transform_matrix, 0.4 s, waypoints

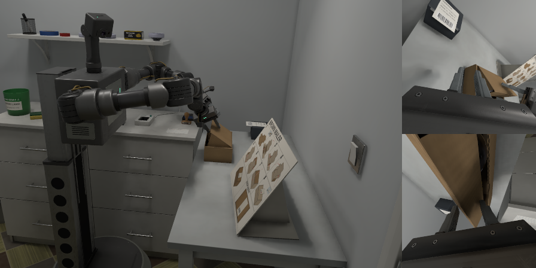R 575 138 124, 42 48 -77, -89 6 -45, 48. L 596 337 146, 73 -43 -53, -11 -84 53, 25. Base. Camera 573 -1349 628, -4 94 -34, 100 5 4
right matrix: 0.170 -0.890 0.424 0.575 -0.876 0.061 0.478 0.138 -0.451 -0.453 -0.769 0.124; gripper: 0.048
left matrix: 0.675 -0.107 0.730 0.596 0.333 -0.838 -0.431 0.337 0.658 0.534 -0.530 0.146; gripper: 0.025
base: 0.000 0.000 0.000

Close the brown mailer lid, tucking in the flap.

right matrix: 0.141 -0.922 0.360 0.552 -0.876 0.054 0.480 0.139 -0.462 -0.383 -0.800 0.105; gripper: 0.075
left matrix: 0.733 0.010 0.680 0.644 0.516 -0.660 -0.547 0.372 0.443 0.752 -0.488 0.141
